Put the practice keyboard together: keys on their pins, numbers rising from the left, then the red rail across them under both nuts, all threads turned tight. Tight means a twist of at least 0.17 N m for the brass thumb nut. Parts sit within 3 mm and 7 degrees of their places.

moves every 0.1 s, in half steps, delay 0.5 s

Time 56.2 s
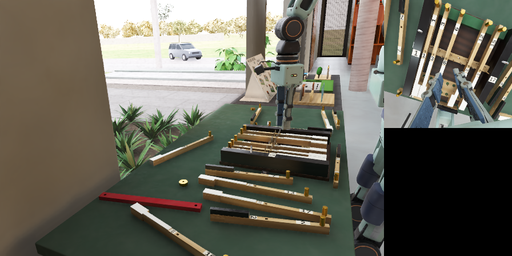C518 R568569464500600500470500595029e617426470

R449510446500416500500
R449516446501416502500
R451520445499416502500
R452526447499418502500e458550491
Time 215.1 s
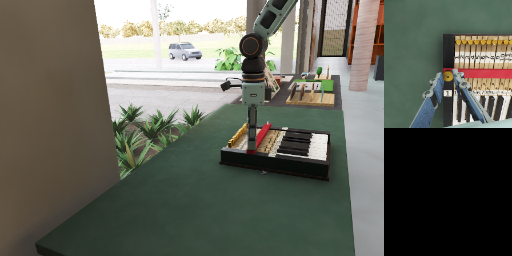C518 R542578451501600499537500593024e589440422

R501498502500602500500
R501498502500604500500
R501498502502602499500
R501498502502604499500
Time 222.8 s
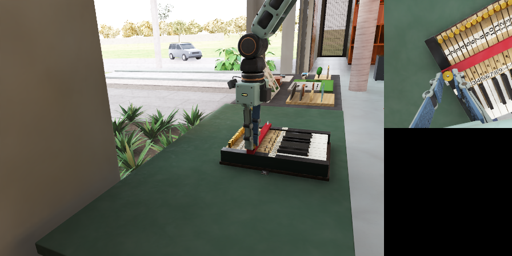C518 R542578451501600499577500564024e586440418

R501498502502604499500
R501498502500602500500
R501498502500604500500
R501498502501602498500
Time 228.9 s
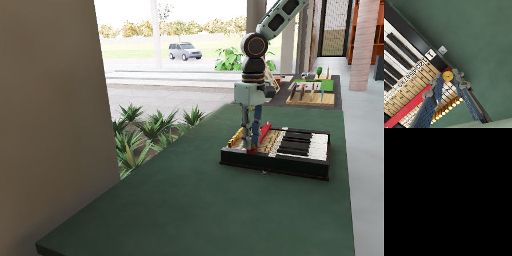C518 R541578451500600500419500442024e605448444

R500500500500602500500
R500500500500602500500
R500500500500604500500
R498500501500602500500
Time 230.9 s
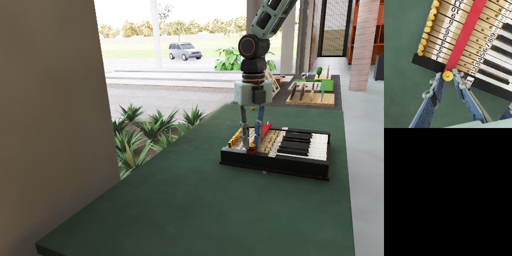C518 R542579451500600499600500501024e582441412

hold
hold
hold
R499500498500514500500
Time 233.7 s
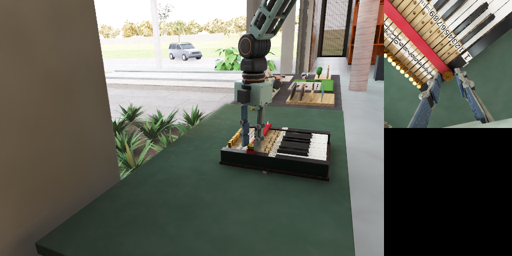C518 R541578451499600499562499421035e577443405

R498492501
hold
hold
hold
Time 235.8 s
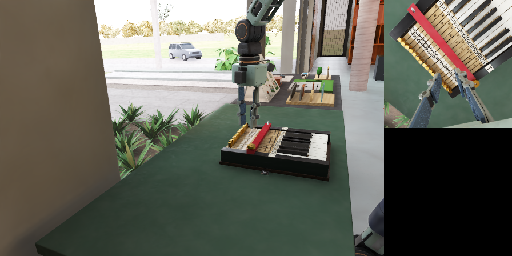C518 R543569478499600499562499421035e583438432

B515463500
B514465500
B514467501
B513468501
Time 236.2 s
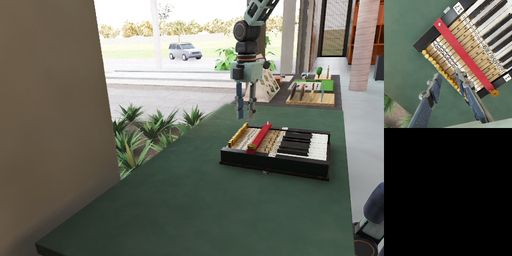C518 R545569496499600498562499421035e584438449

B512470500
B511474499
B510477500
B509480500
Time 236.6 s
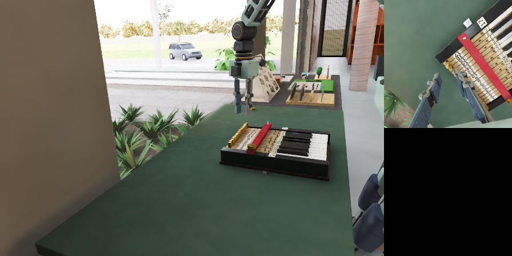C518 R546569511499600498562499421035e585438463

B507483500
B505487500
B503491500
B502495500
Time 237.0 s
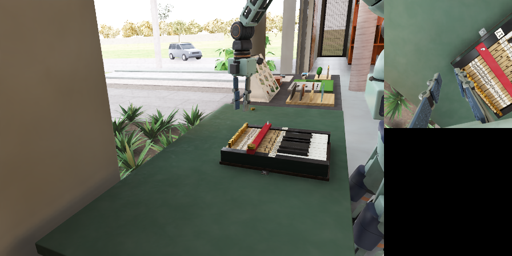C518 R547569525499600498562499421035e586438477

hold
hold
hold
hold
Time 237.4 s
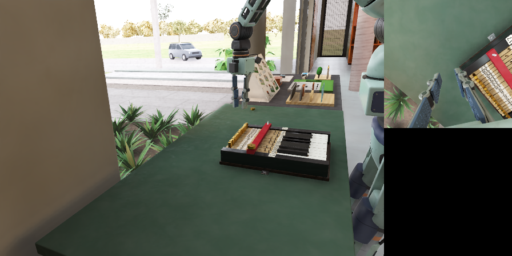C518 R548569534499600498562499422035e587438486

hold
R503500510500496500500
R508500523500490500508
R516502541500480500500
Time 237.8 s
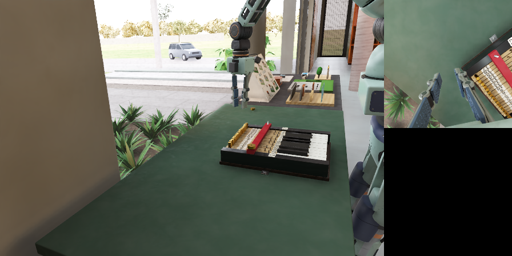C518 R548569535499600498562499422035e587438486

R523502560500470500500
R531506581502460499500
R538510597502452501500
R543516606501448502500
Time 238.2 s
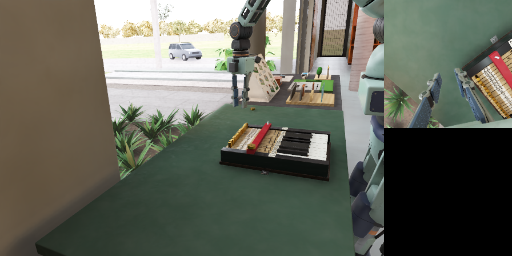C518 R548569537500600499565499424037e587438488

R543520606500446500500
R543528606502446499500
R541532609502446501500
R544534610502446501500
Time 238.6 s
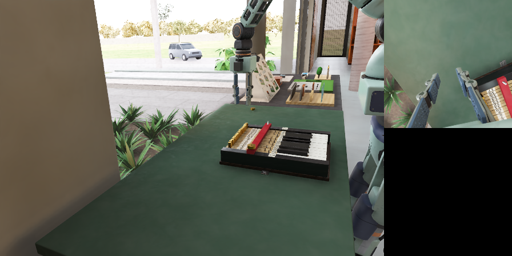C518 R554570551500600499581499442043e589440496

R543534606502448499500
R542532604504448499500
R539528601504448501500
R533522588502456501500
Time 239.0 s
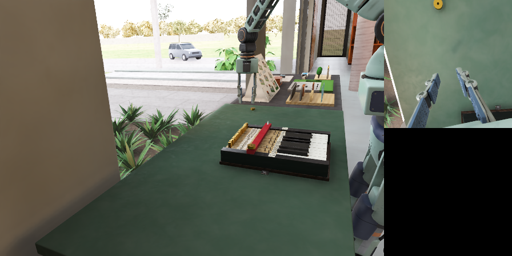C518 R564576578500600499599500484043e596450518

R528518569502466499500
R517512545502476499500
R510506528502486501500
R506502513502494501500
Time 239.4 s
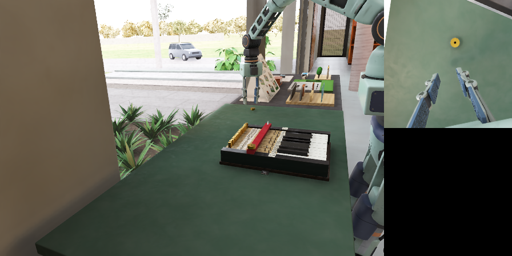C518 R573583598501600499598500519043e601461531

hold
R498500501500500500500
R498500501
hold
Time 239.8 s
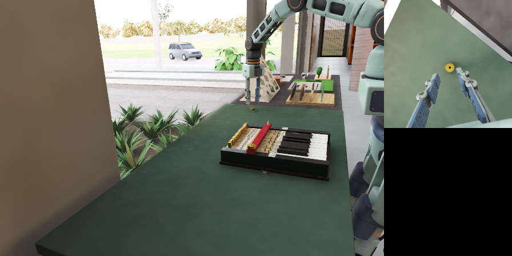C518 R578586611500600500591500542043e607473540

hold
R500504500500504500500
R501510502500506500500
R501520504500510500500
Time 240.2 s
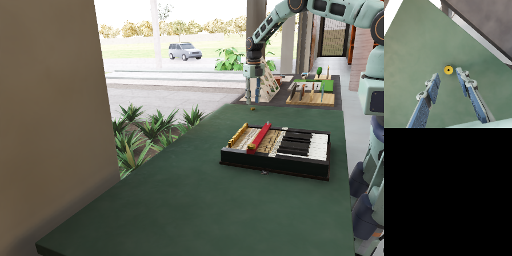C518 R578586612500600500590500543043e608474541

R501526504500512500500
R501528502
R501526502
R501520502
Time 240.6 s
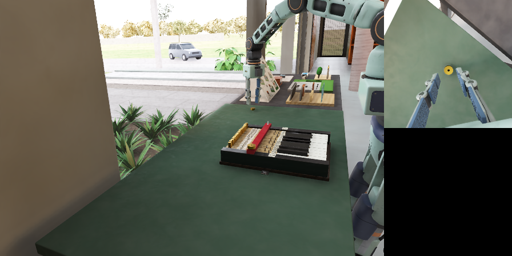C518 R578587612500600500591500541043e608474541

R500514500
hold
hold
hold
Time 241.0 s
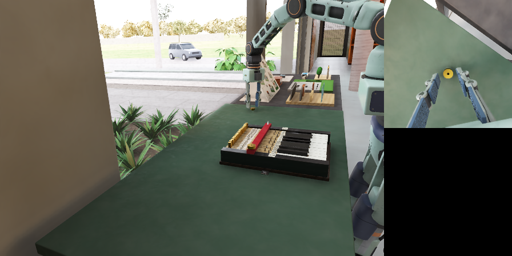C518 R579593613500600500593500536043e607479542

R500500500500502500460
R500500500500502500460
R500500500500500500460
hold
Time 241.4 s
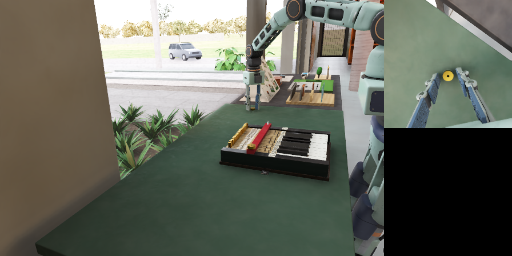C518 R579595613500600500593500536043e607480543

hold
hold
hold
hold
R500488492500492500500
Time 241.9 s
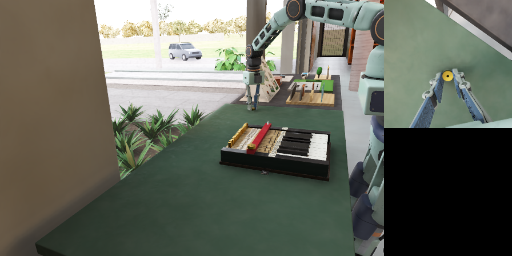C518 R579595613500600500594500535024e607480543

R499470482500482500500
R498444465500468500500
R496424449499454498500
R495416431499438498500
R495424418499426498500
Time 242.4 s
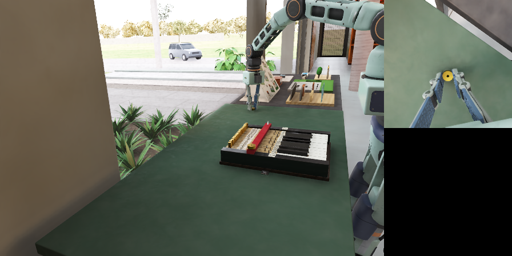C518 R579595613500600500593500536023e607479542

R496444412499418498500
R495466410498416499500
R496486412498418499500
R494496412498418499500
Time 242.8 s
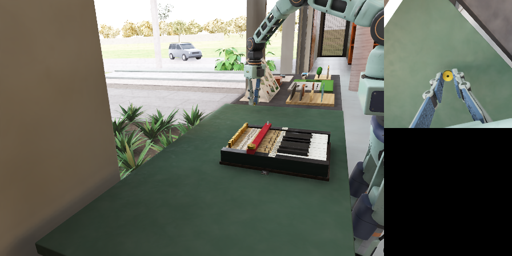C518 R578584606500600501582500557023e608466538

R493500410499418498500
R495502410499418498500
R496500412499418498500
R494500412498418501500
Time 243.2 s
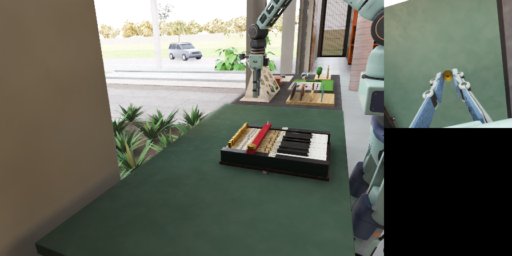C518 R577571587500600501536499593023e613446528

R494500412498418501500
R496500412499420498500
R495500410499418498500
R493500410500418500500
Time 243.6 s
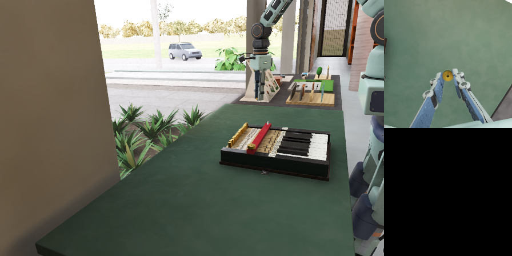C518 R576571567500600501475499597023e617438521

R496502412498418501500
R494500412498420499500
R494500412499418498500
R494500412500420500500
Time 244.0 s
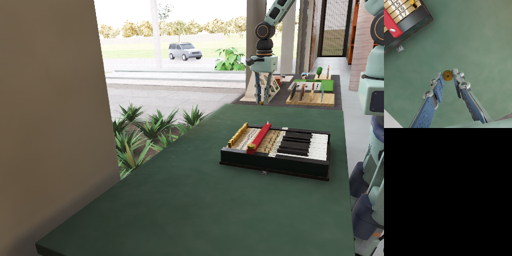C518 R575571548500600501422499563023e620432516

R495502416500424500500
R497502424500430500500
R497502438498444499500
R498506455498460499500
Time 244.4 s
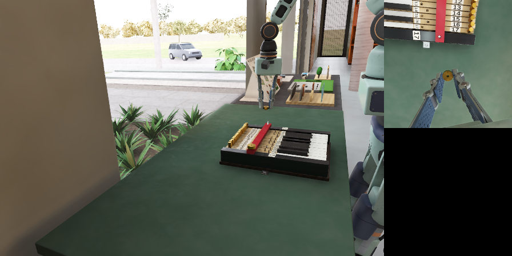C518 R573571528500600500400500505023e621428512

R497514476498478501500
R499516490498490501500
R501512498
hold
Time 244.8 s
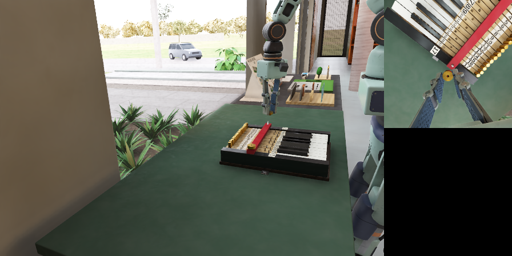C518 R572571508500600501417500444023e619426507

R500500500
hold
hold
R497500505
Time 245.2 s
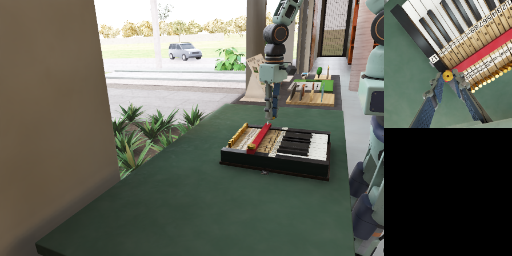C518 R572573504500600500427500432023e617428508

R496500507
R496502509
R496502509
R496502509
R496502509
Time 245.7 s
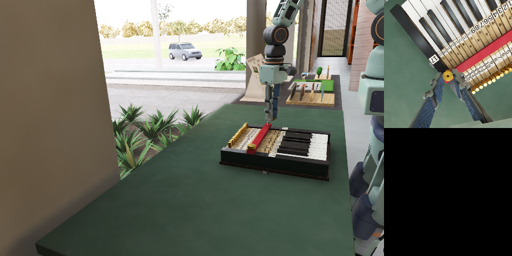C518 R572574504500600499427500432023e617428508

R496502509
R496500507
R496500507
R496502507
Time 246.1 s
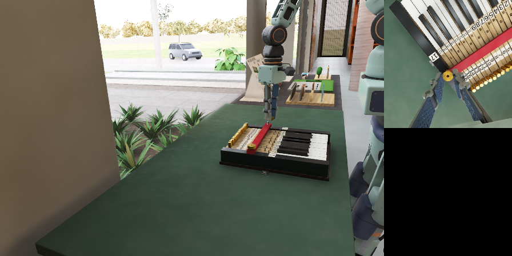C518 R571574505500600499427500432023e617429510

R497504505
R499504502
R500504500
R500504500
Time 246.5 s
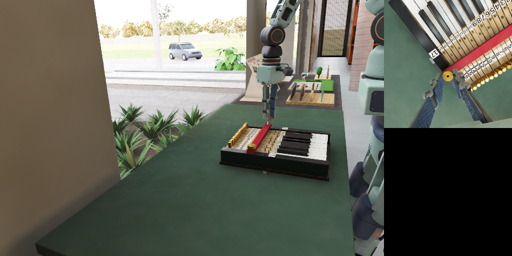C518 R570574507500600499427500432023e617430511

R501506498
R501508498
R501508498
R500506500
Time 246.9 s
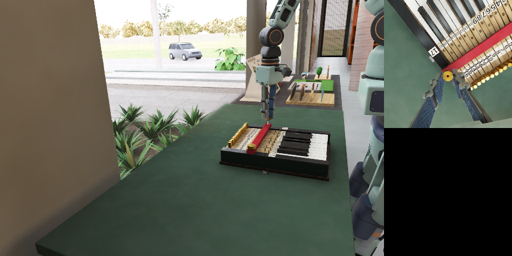C518 R570575509500600499427500432023e616431512

R500506500
R500506500
R500506500
R500504500
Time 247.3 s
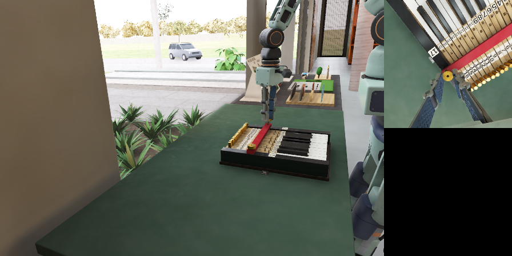C518 R570576508500600499427500432023e615431512

R500500500
hold
hold
hold
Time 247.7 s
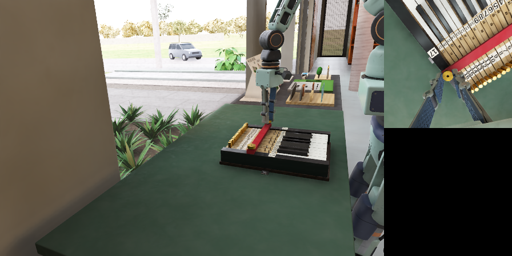C518 R570578508500600499427500432023e614432512

hold
hold
R500500500500544500500
R500500500500586500500
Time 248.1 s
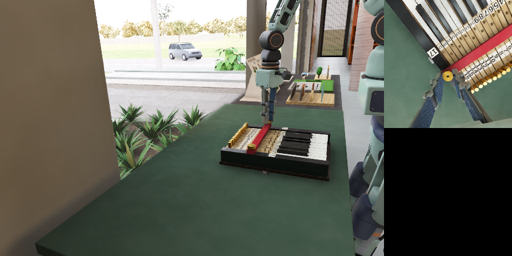C518 R570578508500600499427500432023e614432512

R500500500502602499500
R498500501500604500500
R498500501500602500500
R498500501500602500500
R498500501500602500500
R498500501500604500500
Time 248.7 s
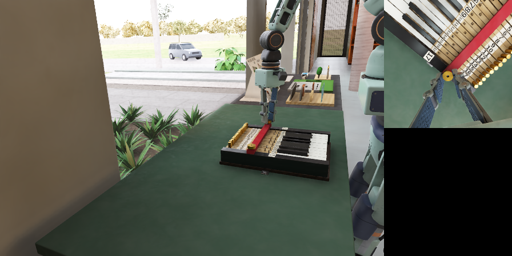C518 R570578508500600499409500459023e612431509

R496500501498602501500
R496500501498602501500
R496498501500602500500
R496498501500602500500
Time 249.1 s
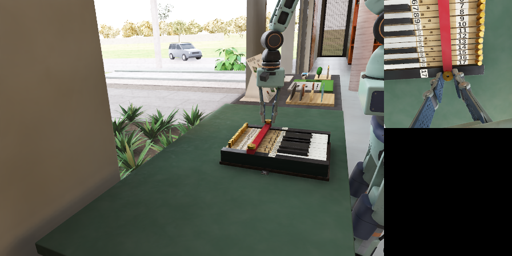C518 R570578508500600500410500544023e607429500

R496498501500602500500
R497498503500604500500
R497498503500604500500
R497498503500602500500
